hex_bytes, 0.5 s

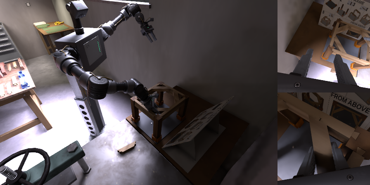R 108 739 702, 59 81 -6, -8 -1 -100, 32. L 108 395 1193, 52 73 -45, -66 0 -75, 45. Base. Camera 1801, -3 63 78, 100 4 0

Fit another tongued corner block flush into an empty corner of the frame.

7BE80284D7E77FE800FFF8267F482C7FF7F67FF962800800800
